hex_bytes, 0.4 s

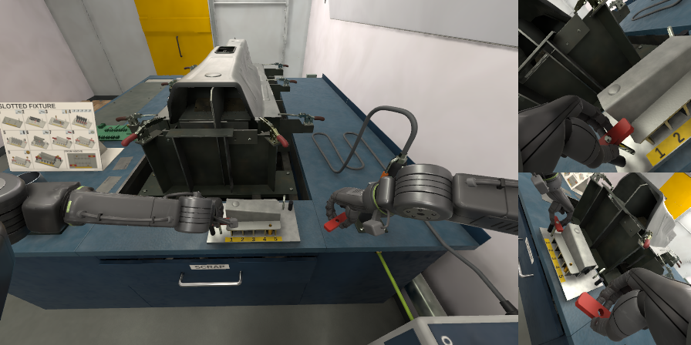R 188 391 285, 0 100 0, -50 0 87, 15, tips 12 25 104, 19 53 106, 6 53 105, -8 36 47, -18 36 43. L -125 494 359, -1 100 6, 1 6 -100, 15, tips 13 -25 105, 20 -53 106, 6 -52 105, -9 -36 47, -18 -35 42. Base. Head 0 40. Camera 1329, 0 65 76, 100 0 0

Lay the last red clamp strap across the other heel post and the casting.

800800800800800800FF580080080080080080080080080080080080080080080080D80787D800800800FEF800800800800800800800800800800800800800800800800800800800800
